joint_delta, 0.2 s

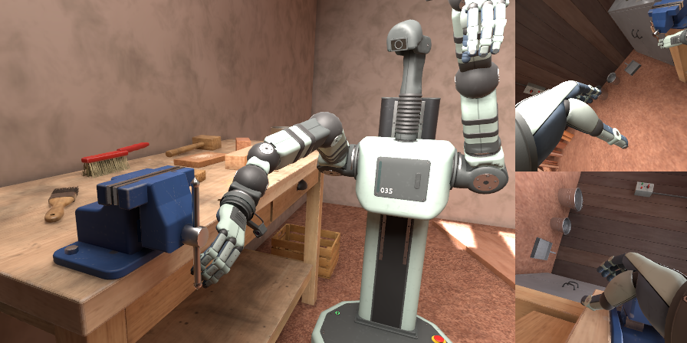R joints 119 -8 -36 57 -27 8 -32, 778 -274 845, 61 -45 -65, 69 70 16, 50, tips 13 8 105, 18 70 105, 4 71 105, -11 71 102. L joints 156 -14 7 26 25 -91 -10, 521 83 1192, 0 0 -100, -100 0 0, 81, tips 13 10 103, 18 -89 104, 3 -90 105, -11 -90 102. Torso joints 489. Camera 1185 0 1116, -89 -40 -21, -41 91 2

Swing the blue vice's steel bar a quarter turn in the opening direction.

R524476502548501516499501t500500500i500500500m500499500r500500500 L501500501502501501499500
